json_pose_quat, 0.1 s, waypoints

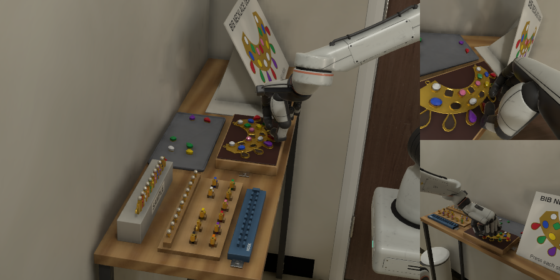R 463 -15 889, 5 -11 -99, 42 -90 12, 4, tips 24 49 152, 25 87 157, 9 61 105, -14 57 94, -30 55 84. Base. Camera 339 1572 1685, 16 -87 -46, -98 -19 4
{"arm": {"position": [0.463, -0.015, 0.889], "rotation": [0.060, 0.974, 0.217, 0.014], "gripper": 0.004, "thumb": [0.024, 0.049, 0.152], "index": [0.025, 0.087, 0.157], "middle": [0.009, 0.061, 0.105], "ring": [-0.014, 0.057, 0.094], "little": [-0.030, 0.055, 0.084]}, "base": [0.000, 0.000, 0.000]}

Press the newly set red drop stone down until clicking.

{"arm": {"position": [0.462, -0.017, 0.877], "rotation": [0.061, 0.974, 0.216, 0.011], "gripper": 0.007, "thumb": [0.024, 0.047, 0.155], "index": [0.025, 0.086, 0.157], "middle": [0.008, 0.062, 0.105], "little": [-0.031, 0.056, 0.083]}}
